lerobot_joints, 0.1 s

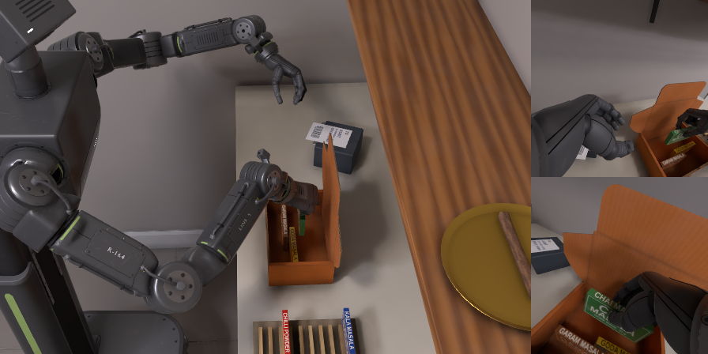R joints 51 16 -61 90 30 -68 66, 575 44 150, -2 35 -94, 100 4 -1, 7, tips 13 28 104, 20 49 105, 5 48 106, -9 35 47, -18 35 43. L joints 26 56 -11 99 86 -63 33, 546 283 267, -1 -72 -69, -100 -4 5, 26, tips 13 -20 105, 18 -59 105, 3 -58 105, -10 -59 102, -23 -61 92. Torso joints 801. Base. Camera 499 -944 1230, -1 71 -71, 100 0 -1
{"right_j1.pos": 51.3, "right_j2.pos": 16.2, "right_j3.pos": -60.9, "right_j4.pos": 90.2, "right_j5.pos": 29.7, "right_j6.pos": -68.0, "right_j7.pos": 66.2, "right_grip.pos": 9, "right_thumb_x.pos": 12.6, "right_thumb_y.pos": 28.4, "right_thumb_z.pos": 104.5, "right_index_x.pos": 20.0, "right_index_y.pos": 48.8, "right_index_z.pos": 105.2, "right_middle_x.pos": 4.7, "right_middle_y.pos": 48.2, "right_middle_z.pos": 106.2, "right_ring_x.pos": -8.6, "right_ring_y.pos": 35.2, "right_ring_z.pos": 47.1, "right_little_x.pos": -18.2, "right_little_y.pos": 34.7, "right_little_z.pos": 42.8, "left_j1.pos": 26.1, "left_j2.pos": 55.8, "left_j3.pos": -11.2, "left_j4.pos": 99.3, "left_j5.pos": 86.1, "left_j6.pos": -62.9, "left_j7.pos": 33.0, "left_grip.pos": 32, "left_thumb_x.pos": 12.7, "left_thumb_y.pos": -20.0, "left_thumb_z.pos": 104.5, "left_index_x.pos": 17.6, "left_index_y.pos": -58.7, "left_index_z.pos": 105.4, "left_middle_x.pos": 3.5, "left_middle_y.pos": -58.3, "left_middle_z.pos": 105.3, "left_ring_x.pos": -10.5, "left_ring_y.pos": -59.3, "left_ring_z.pos": 102.3, "left_little_x.pos": -23.1, "left_little_y.pos": -60.8, "left_little_z.pos": 91.5, "t1.pos": 801.0, "forward.pos": 0.0, "left.pos": 0.0, "turn_left.pos": 0.0}

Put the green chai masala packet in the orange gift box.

{"right_j1.pos": 50.9, "right_j2.pos": 11.3, "right_j3.pos": -62.8, "right_j4.pos": 85.6, "right_j5.pos": 26.3, "right_j6.pos": -66.4, "right_j7.pos": 68.0, "right_grip.pos": 0, "right_thumb_x.pos": 13.7, "right_thumb_y.pos": 41.5, "right_thumb_z.pos": 99.7, "right_index_x.pos": 19.5, "right_index_y.pos": 44.1, "right_index_z.pos": 103.8, "right_middle_x.pos": 4.4, "right_middle_y.pos": 40.7, "right_middle_z.pos": 103.0, "right_ring_x.pos": -8.7, "right_ring_y.pos": 35.4, "right_ring_z.pos": 46.9, "right_little_x.pos": -17.6, "right_little_y.pos": 33.9, "right_little_z.pos": 43.5, "left_j1.pos": 26.1, "left_j2.pos": 55.8, "left_j3.pos": -11.2, "left_j4.pos": 99.4, "left_j5.pos": 86.1, "left_j6.pos": -62.9, "left_j7.pos": 33.1, "left_grip.pos": 32, "left_thumb_x.pos": 12.8, "left_thumb_y.pos": -20.1, "left_thumb_z.pos": 104.6, "left_index_x.pos": 17.6, "left_index_y.pos": -58.7, "left_index_z.pos": 105.0, "left_middle_x.pos": 3.4, "left_middle_y.pos": -57.8, "left_middle_z.pos": 105.3, "left_ring_x.pos": -10.5, "left_ring_y.pos": -58.6, "left_ring_z.pos": 102.3, "left_little_x.pos": -23.5, "left_little_y.pos": -60.6, "left_little_z.pos": 91.5, "t1.pos": 801.1, "forward.pos": 0.2, "left.pos": -0.1, "turn_left.pos": 0.0}
